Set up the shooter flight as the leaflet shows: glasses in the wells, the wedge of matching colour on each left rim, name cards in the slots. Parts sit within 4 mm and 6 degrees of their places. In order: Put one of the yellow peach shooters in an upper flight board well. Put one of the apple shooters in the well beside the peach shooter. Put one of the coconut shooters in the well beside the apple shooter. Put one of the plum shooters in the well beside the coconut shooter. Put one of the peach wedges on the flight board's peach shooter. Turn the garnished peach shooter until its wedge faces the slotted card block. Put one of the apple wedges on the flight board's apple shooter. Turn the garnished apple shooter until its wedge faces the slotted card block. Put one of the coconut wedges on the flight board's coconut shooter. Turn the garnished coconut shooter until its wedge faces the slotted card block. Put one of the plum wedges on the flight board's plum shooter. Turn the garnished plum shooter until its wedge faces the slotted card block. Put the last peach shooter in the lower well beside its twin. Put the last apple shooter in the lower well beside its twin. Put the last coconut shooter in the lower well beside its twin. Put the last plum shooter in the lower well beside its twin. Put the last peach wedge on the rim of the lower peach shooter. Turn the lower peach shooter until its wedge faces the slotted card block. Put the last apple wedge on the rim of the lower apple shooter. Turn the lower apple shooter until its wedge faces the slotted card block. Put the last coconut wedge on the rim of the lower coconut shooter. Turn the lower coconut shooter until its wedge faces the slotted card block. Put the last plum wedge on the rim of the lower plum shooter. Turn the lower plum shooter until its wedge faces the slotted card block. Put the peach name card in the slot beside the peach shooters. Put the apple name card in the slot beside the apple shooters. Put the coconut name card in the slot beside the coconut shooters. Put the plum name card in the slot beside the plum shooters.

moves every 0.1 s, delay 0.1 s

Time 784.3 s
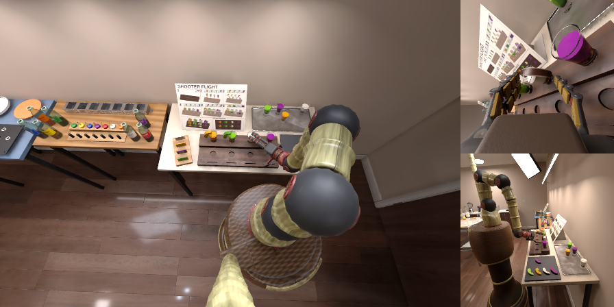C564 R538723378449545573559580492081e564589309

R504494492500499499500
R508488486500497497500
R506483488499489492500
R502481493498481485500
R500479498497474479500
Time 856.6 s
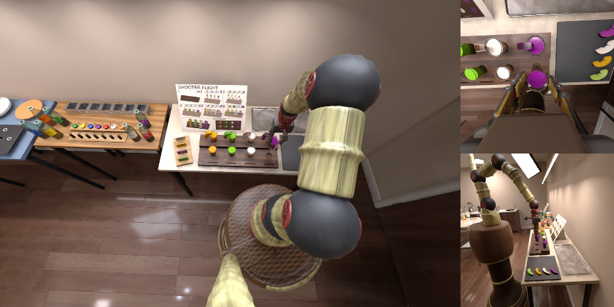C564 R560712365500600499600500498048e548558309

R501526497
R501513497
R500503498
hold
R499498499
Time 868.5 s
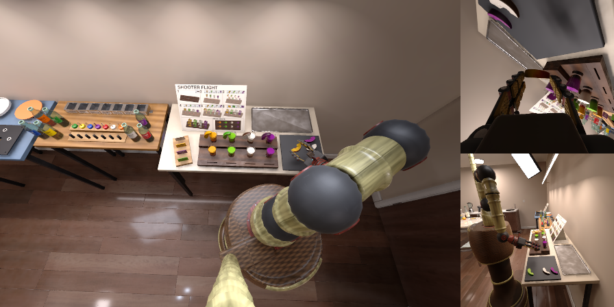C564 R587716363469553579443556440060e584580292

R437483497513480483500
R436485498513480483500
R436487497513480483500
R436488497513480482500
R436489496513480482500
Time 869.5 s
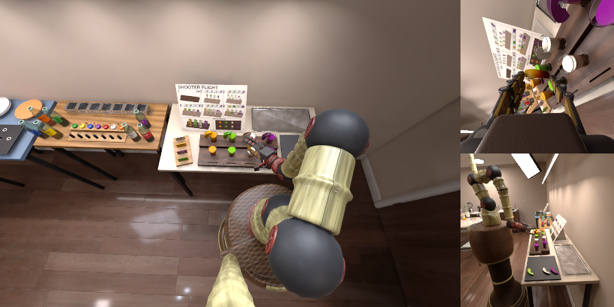C564 R519707362448547571534588467060e549572293

R440502496510484487500
R442506497509485488500
R446512498508486489500
R450520497507488490500
R465527497506491493500
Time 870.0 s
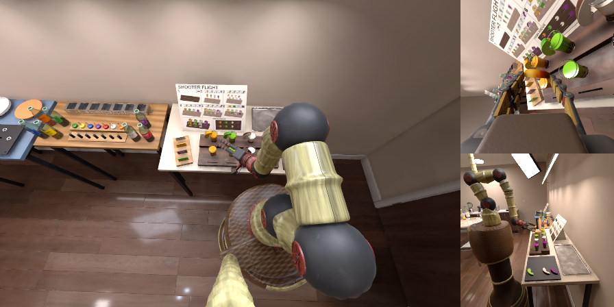C564 R489713361442550564560580492060e532576300

R483529498504494496500
R496524498502497498500
R501514499
R502505498
hold
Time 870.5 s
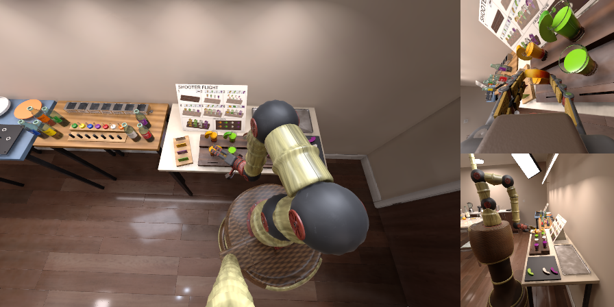C564 R484724360441550563563578498060e527585309

hold
hold
hold
hold
R501499500
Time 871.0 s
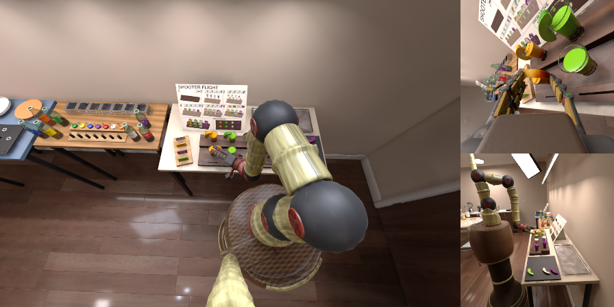C564 R484724360441550563563578498060e527585309

R502499500
Re491500546
Re491499545
Re490499545
Re490499545
Re499501504
hold
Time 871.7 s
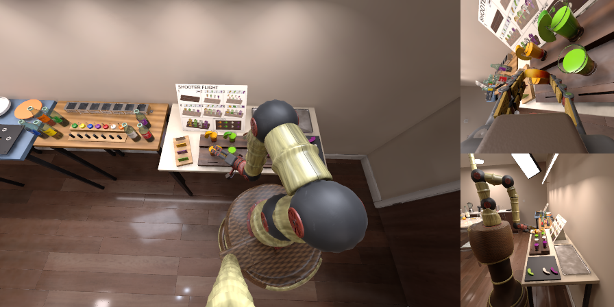C564 R484724360441550563563578498060e527586310

hold
hold
hold
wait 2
R501499500
R500501500e498503505
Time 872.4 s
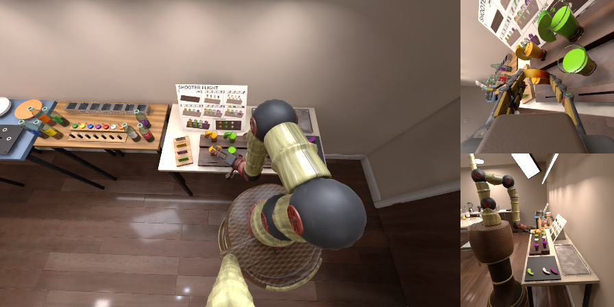C564 R484725360441550563563578498060e527586310

R500502499
R500503499
R500503500
R500502499
R500501499500499499500
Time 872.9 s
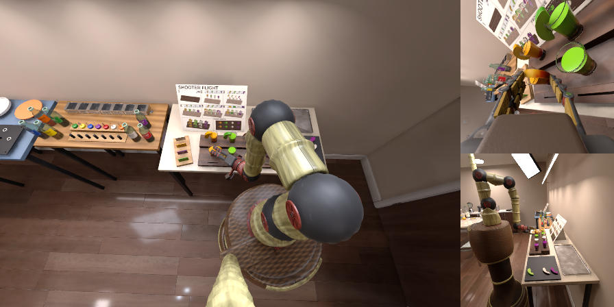C564 R484727360441550563563578498060e526588312

R499500499
R499500500500500500500
R499501500
R500501500
R500501500
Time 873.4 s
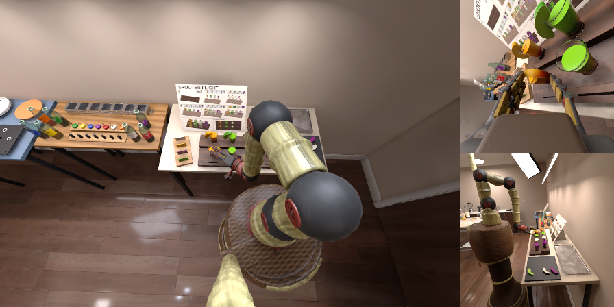C564 R483728360441550563564577498060e525589312

R501501500
R501501499
R501502499
R501502499
Re488505545
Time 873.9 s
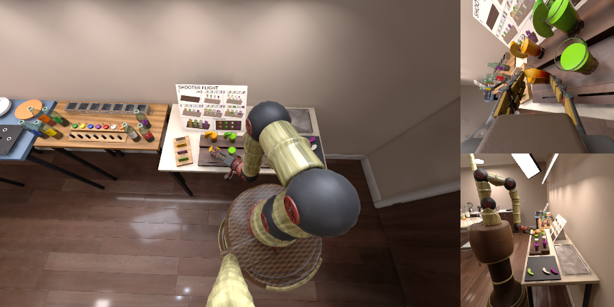C564 R482729361441550563563577499060e525591313

R501498499
hold
R501499500
hold
hold
hold
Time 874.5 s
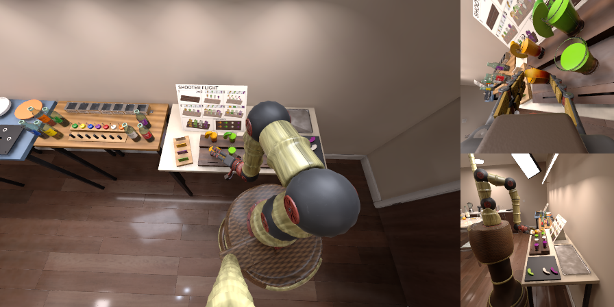C564 R482729361441550563564577498060e525591313

R501499499500500502500e501504508
R501499499501500504500e500508513
R501499500501500504500e502509512
R501499500501500503521e501507510
R501499499501500502500e500505507
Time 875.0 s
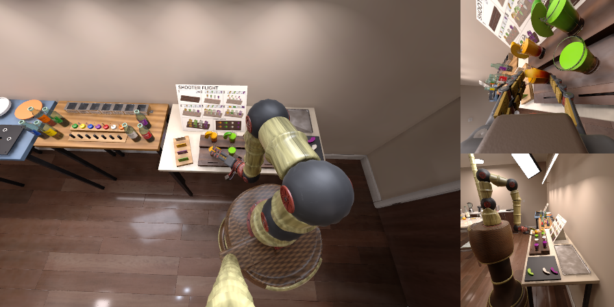C564 R483730360438546564559580499060e525594318

hold
hold
hold
hold
hold
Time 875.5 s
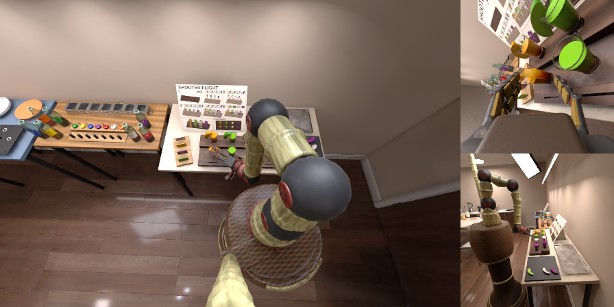C564 R483730360438545564559581500081e525594318

hold
hold
hold
R507492494500499499500
R511484489500497497500
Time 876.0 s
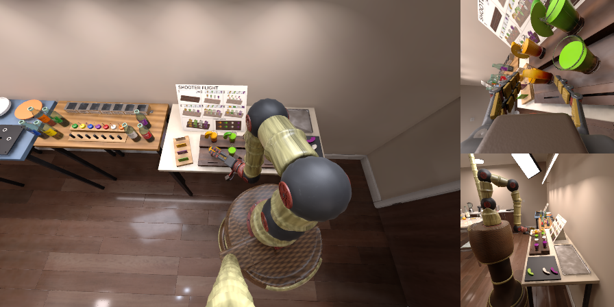C564 R484729359438546563560580500081e526593318

R508473491500489491500
R504463495501480485483
R501457498501472479500
R500457498500468475500
R500458500501466473500
